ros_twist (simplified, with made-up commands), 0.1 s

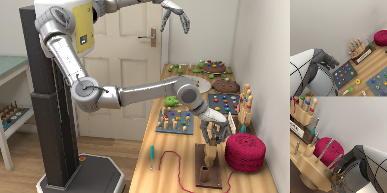R 776 -401 150, 2 2 -100, 97 24 2, 19, tips 16 34 134, 26 69 135, 7 70 135, -12 47 60. L 556 85 440, 0 0 -100, -100 0 0, 104, tips 9 10 133, 25 -112 135, 6 -113 135, -11 -113 131. Base. Camera 720 -1289 731, -20 88 -43, 98 22 0

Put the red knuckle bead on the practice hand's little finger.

right_twist: {linear: {x: 0.003, y: 0.003, z: 0.141}, angular: {x: 0.00, y: 0.00, z: 0.00}}
right_gripper: {position: 0.020}
right_thumb: {thumb_x: 0.000, thumb_y: 0.000, thumb_z: 0.000}
right_index: {index_x: 0.000, index_y: 0.000, index_z: 0.000}
right_middle: {middle_x: 0.000, middle_y: 0.000, middle_z: 0.000}
right_ring: {ring_x: 0.005, ring_y: -0.011, ring_z: 0.031}
left_twist: {linear: {x: 0.000, y: 0.000, z: 0.000}, angular: {x: 0.00, y: 0.00, z: 0.00}}
left_gripper: {position: 0.104}
left_thumb: {thumb_x: 0.000, thumb_y: 0.000, thumb_z: 0.000}
left_index: {index_x: 0.000, index_y: 0.000, index_z: 0.000}
left_middle: {middle_x: 0.000, middle_y: 0.000, middle_z: 0.000}
left_ring: {ring_x: 0.000, ring_y: 0.000, ring_z: 0.000}
cmd_vel: {linear: {x: 0.000, y: 0.000}, angular: {z: 0.00}}
